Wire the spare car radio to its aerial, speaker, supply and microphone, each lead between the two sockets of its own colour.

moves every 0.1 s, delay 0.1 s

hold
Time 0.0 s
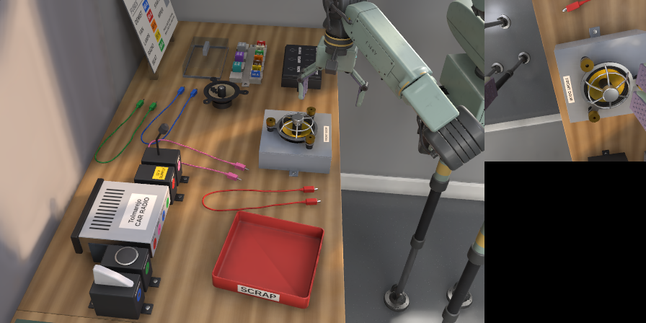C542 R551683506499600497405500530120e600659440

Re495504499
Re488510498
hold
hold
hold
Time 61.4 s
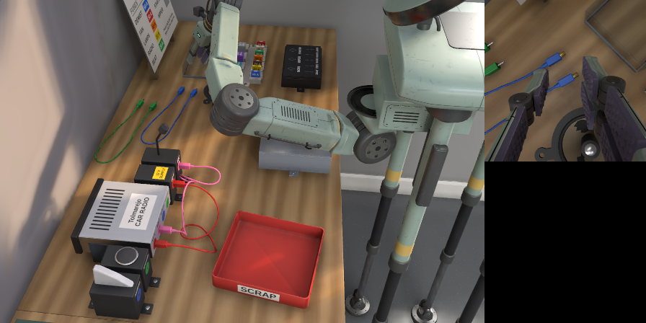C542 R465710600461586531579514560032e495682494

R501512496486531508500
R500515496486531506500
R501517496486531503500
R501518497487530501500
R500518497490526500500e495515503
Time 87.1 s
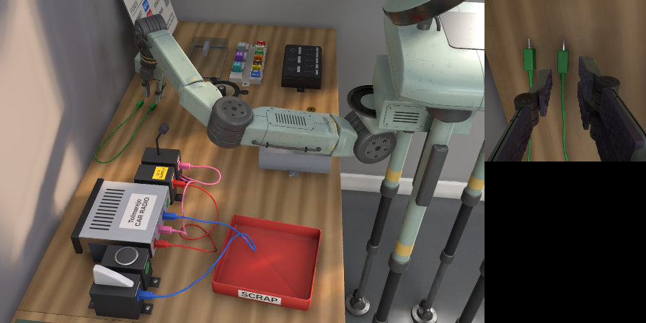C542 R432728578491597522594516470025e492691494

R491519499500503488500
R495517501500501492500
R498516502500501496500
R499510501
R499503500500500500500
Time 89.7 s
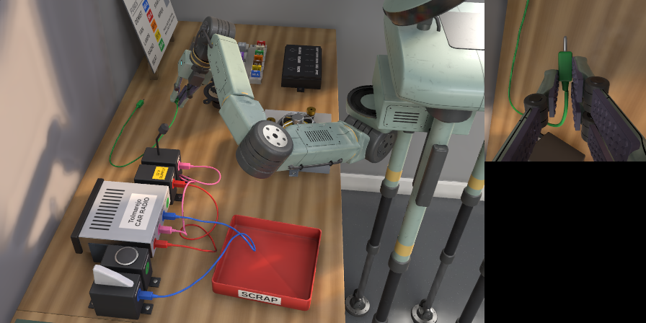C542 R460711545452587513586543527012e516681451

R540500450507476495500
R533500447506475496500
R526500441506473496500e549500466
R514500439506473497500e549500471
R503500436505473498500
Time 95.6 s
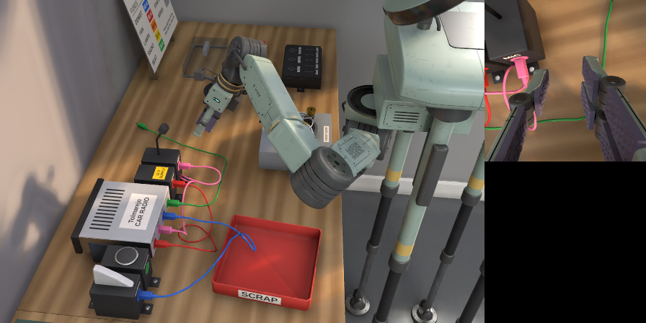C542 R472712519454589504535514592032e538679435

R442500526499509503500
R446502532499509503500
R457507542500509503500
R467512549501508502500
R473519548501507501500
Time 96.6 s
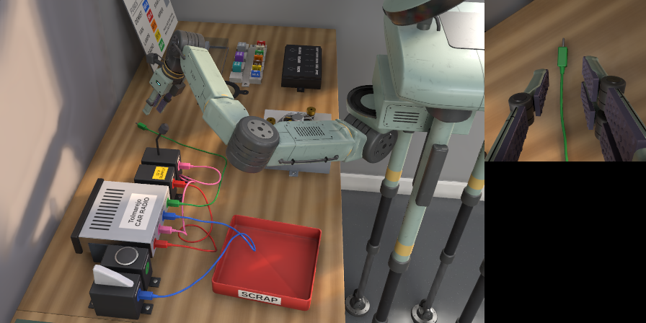C542 R436723555453587515557516581032e505684466

hold
hold
hold
R496506499500501495493
R492513499499501490500
R489519499499501487500
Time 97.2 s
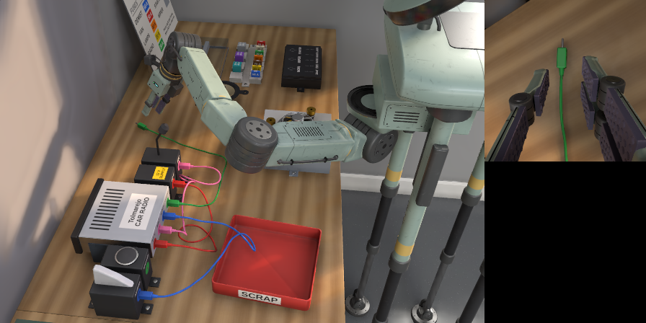C542 R434725554459590515558512580026e503685467

R488520500499501486500
R489520499499500487500
R491519500499500489500
R493517500499501492500
R495515501
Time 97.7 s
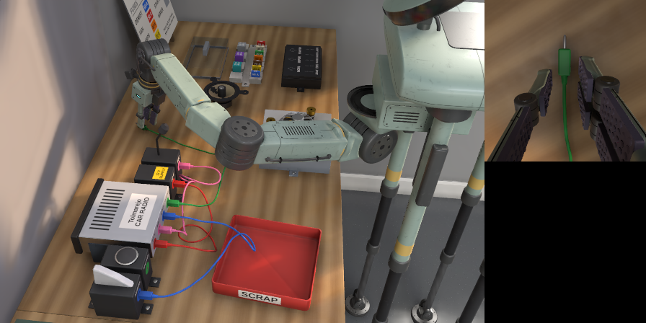C542 R429736554481597514561500579025e497691476

R498508501500500499500
hold
hold
R500500500500500500475
hold
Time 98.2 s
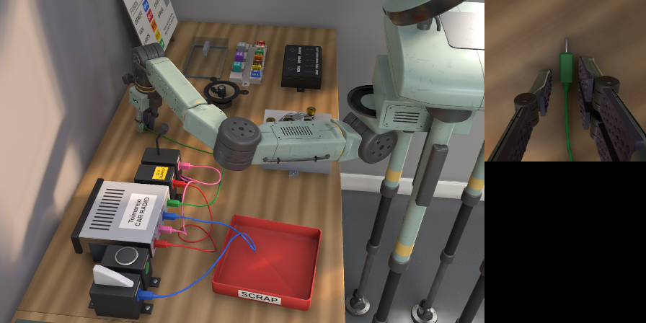C542 R428738554482597514561500579025e496693477

hold
hold
hold
hold
hold
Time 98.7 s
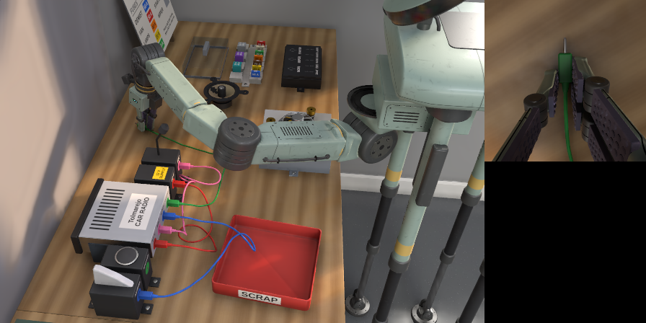C542 R428738554482597514561500579012e496693477

hold
R502483497500500501500
R506465493500499503500
R516456488500498508500
R527455483500496513500e524477466
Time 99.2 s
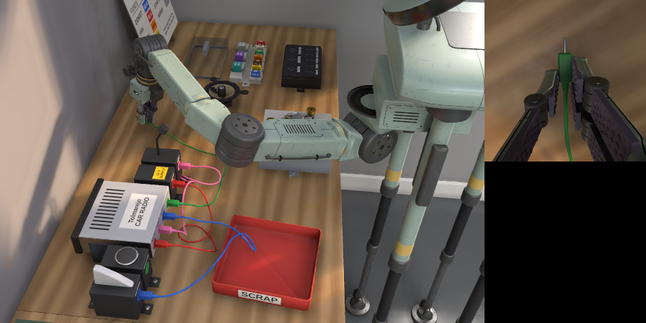C542 R431726552476596514559503580012e500686473

R538462478500495516500
R546473475500495515500
R550484473501495510500
R553490471501494505500
R553496470500494500500
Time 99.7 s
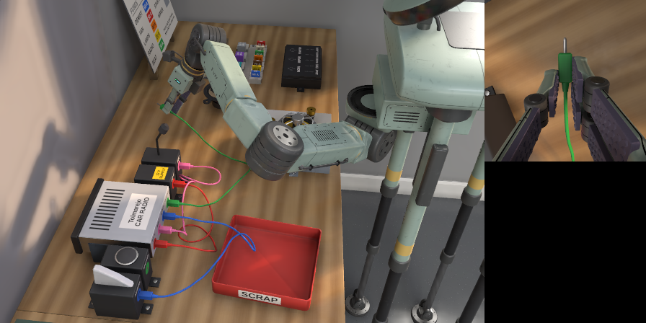C542 R453712539453588511550516585012e516678454

R552499469499494497500
R548501464499494496500
R543501456499493497500e539511469
R529501448498492497500
R513501442497492497500
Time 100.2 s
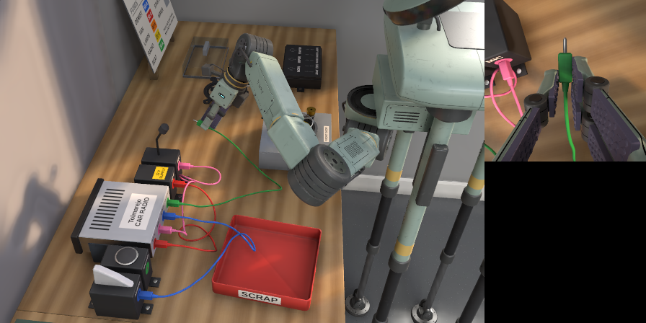C542 R479712519453588505540516590012e537679436

R500501439496493497500
R492500438495493498500
R489500437495492499500
R488500439495493500500
R488500439495493500500
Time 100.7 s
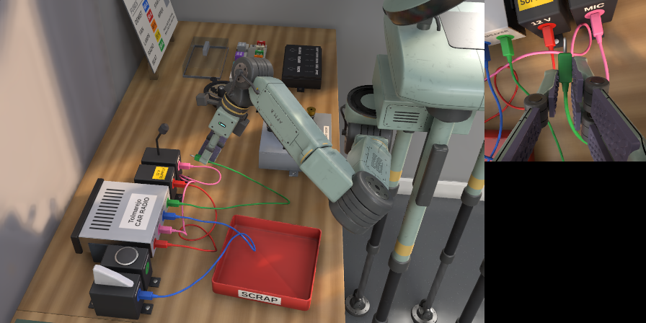C542 R477712483457590491527522594012e559687424

R488500437495493500500
R489500437495493501500
R489501438495493501500
R488502438497493500500
R488504438501494499500
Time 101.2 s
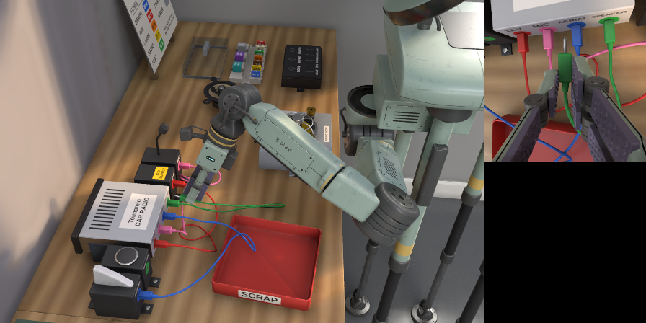C542 R472712453458589480516529594012e569691422

R488508440507495497500
R488513443513497495500
R487521451516498493500e485521498
R486527461516499491500
R486528477511499491500
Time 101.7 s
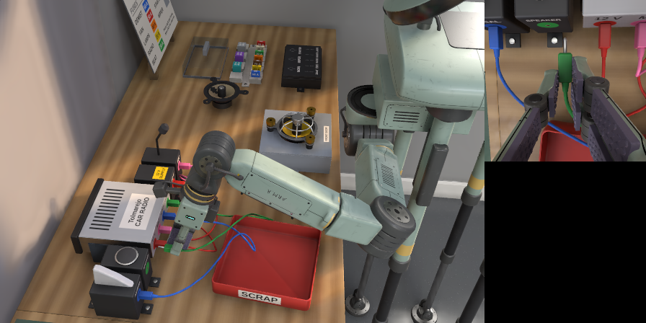C542 R466719423468595496511508599012e568698420

R489523492504500492500
R494512499
hold
R500500500
hold
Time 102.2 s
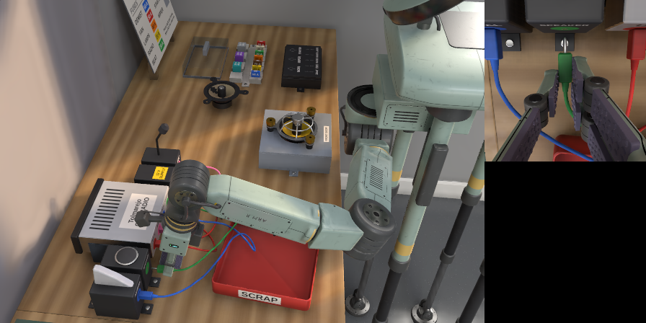C542 R462727419477597503512500599012e560701421

hold
hold
R499500501
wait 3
R498500499
R496500499
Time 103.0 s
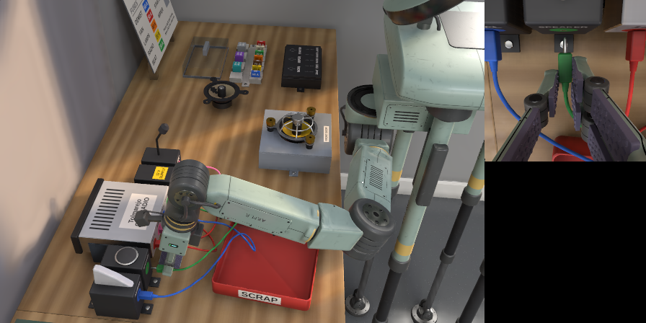C542 R462727419477597503512500599012e559701422

R495500500
R495500501
R495500501
R495500500
R496500500
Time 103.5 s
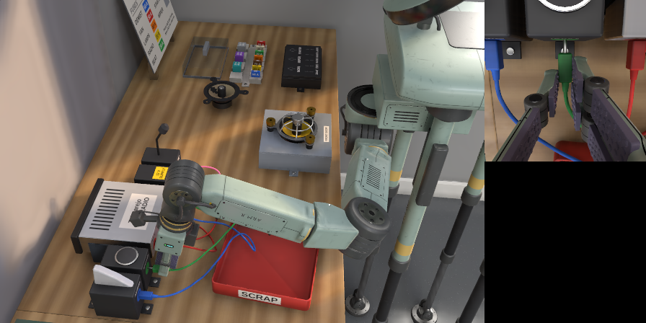C542 R459727419477597503512500599012e557701422

hold
hold
hold
R495500500
R491501501501500502500
R489501501501500503500
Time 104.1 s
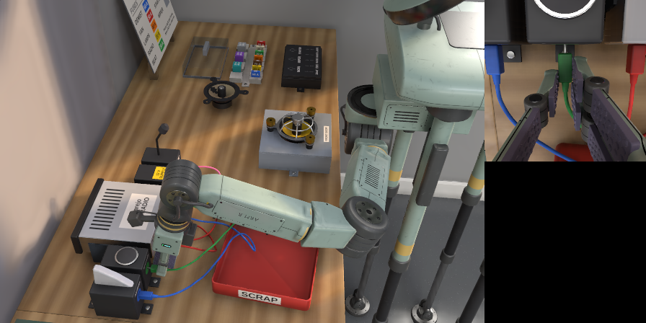C542 R458727419477597503512500599012e555701423

R488502501500500504500
R490501501
hold
R496501500500500501500
R500500500499500499500
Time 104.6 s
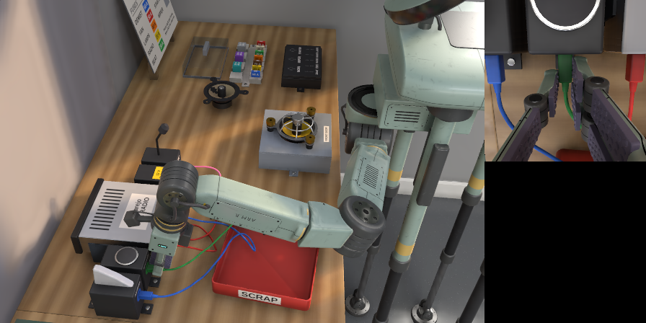C542 R457727419476597504512499599012e555701423

R501500500
hold
R500500500
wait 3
R501500500
hold
R501500499
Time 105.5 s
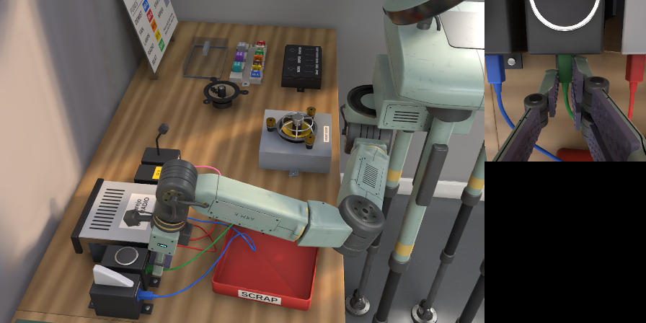C542 R457727419477597503512500599012e555700423

hold
hold
R501500499500499499510
R501500499500499499509
R501500500500500500500
hold
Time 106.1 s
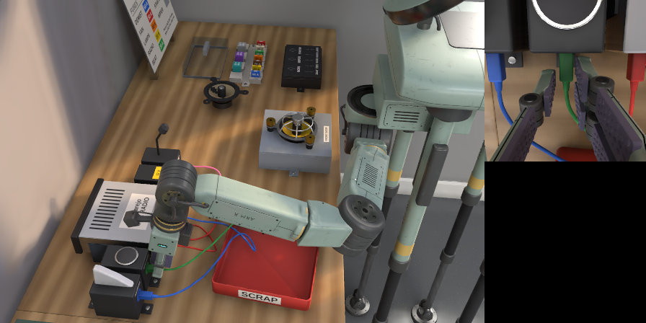C542 R457727419478597503512500599021e555700423

R502491501
R506474503499500501500
R513460510496499502540
R520451519493499504540e523466502
R524451528491499506540e531462503
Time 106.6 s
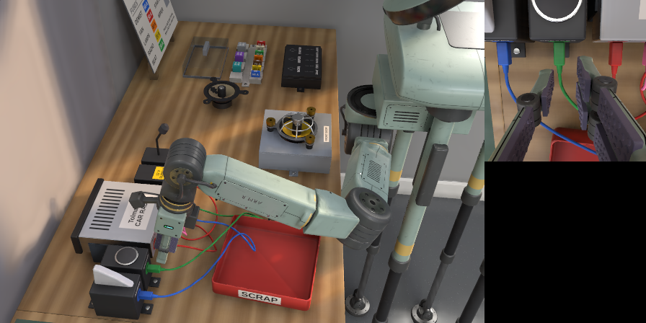C542 R462712424474596497511506599028e560691423

R528453534489499507540
R528459535489499507535
R525463533490499507500
R521468528491499506500
R516477521493499504500
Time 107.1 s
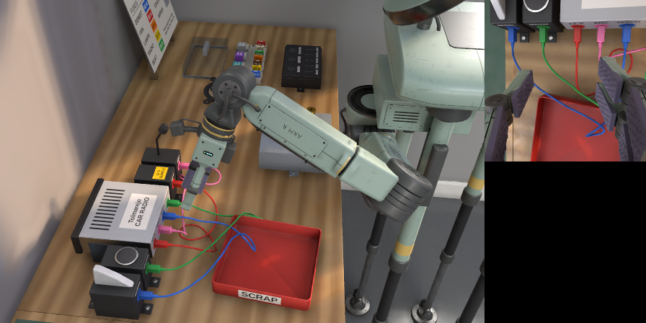C542 R476690441461589477507527596070e575676426

R510486513496499502500
hold
hold
hold
R500500500
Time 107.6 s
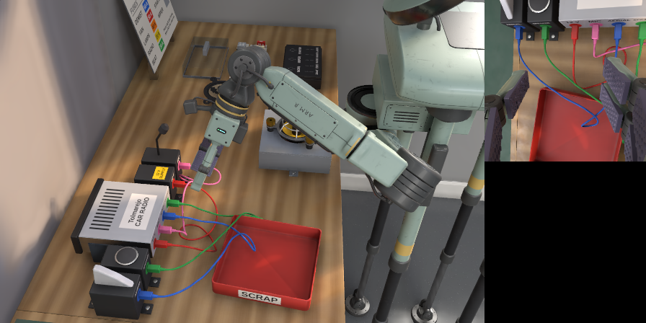C542 R478686445460588474505531595070e576673427

hold
hold
hold
hold
hold
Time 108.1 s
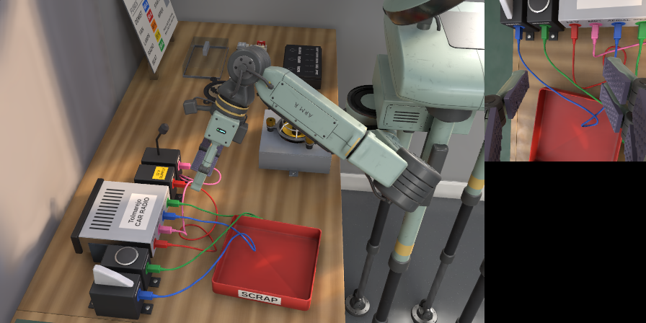C542 R478686445460588474505531595070e576673427

hold
hold
hold
hold
hold
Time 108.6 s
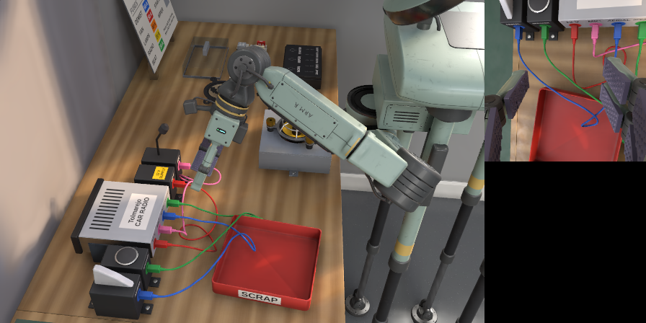C542 R478686445460588474505531595070e576673427

done
